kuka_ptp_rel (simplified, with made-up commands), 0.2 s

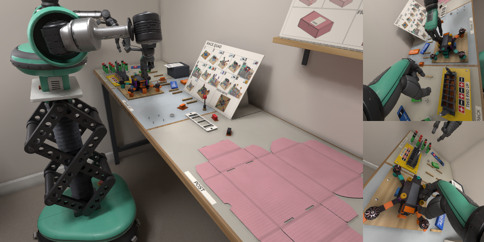R joints 101 26 -110 103 95 -35 -5, 419 74 93, 1 0 -100, 19 98 0, 19, tips 15 29 124, 24 64 126, 6 64 125, -10 40 66, -22 39 60. L joints 71 102 -67 118 117 -58 -40, 384 354 185, 1 0 -100, -64 77 -1, 21, tips 15 -22 125, 15 -72 125, 6 -44 75, -10 -40 66, -21 -39 60. Torso joints 292. Base. Camera 2 -1163 494, 40 79 -47, 89 -46 -1

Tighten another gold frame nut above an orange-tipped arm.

R: PTP_REL {A1 -4.97, A2 -1.10, A3 5.70, A4 -5.89, A5 10.52, A6 -7.95, A7 -22.60}
R: GRIP(18.9)
L: PTP_REL {A1 0.01, A2 0.08, A3 -0.04, A4 -0.01, A5 0.09, A6 0.02, A7 -0.13}
L: GRIP(20.7)
